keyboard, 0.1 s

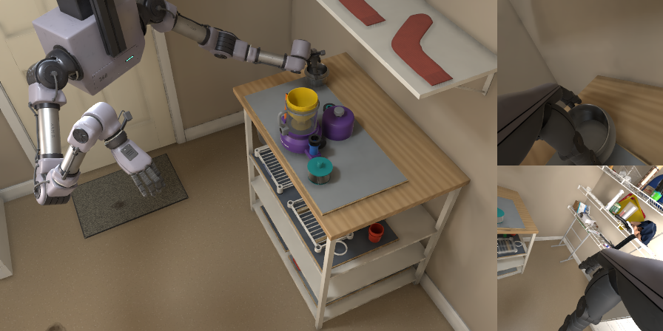R -350 1099 929, 0 100 0, 81 0 -59, 96, tips 15 -12 123, 26 105 124, 5 106 125, -16 106 122, -40 102 103. L 242 1385 1777, 29 96 -1, -11 2 -99, 96, tips 15 11 123, 26 -105 125, 5 -106 126, -11 -40 66, -27 -38 59. Base. Camera 1464, -3 75 66, 100 4 0

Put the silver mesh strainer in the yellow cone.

L> x10 middle 0 3 1
